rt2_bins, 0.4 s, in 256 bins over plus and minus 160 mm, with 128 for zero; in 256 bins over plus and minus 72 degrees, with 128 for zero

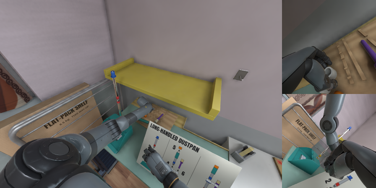R 310 113 1004, 39 55 -74, 21 73 65, 0, tips 15 42 121, 24 51 125, 6 52 125, -13 51 121. L 723 292 849, 0 0 -100, -100 -9 0, 44, tips 17 -16 124, 26 -77 125, 6 -77 124, -15 -77 121. Head 29 38. Camera 126 42 1556, 69 38 -62, 48 -88 0

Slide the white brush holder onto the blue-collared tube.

0 128 128 128 128 128 128 255 128 128 128 128 128 128 128 128 128 128 128 128 128 127 129 128 128 127 159 127 124 128 127 133 128 128 132 128 128 132 128 128 128
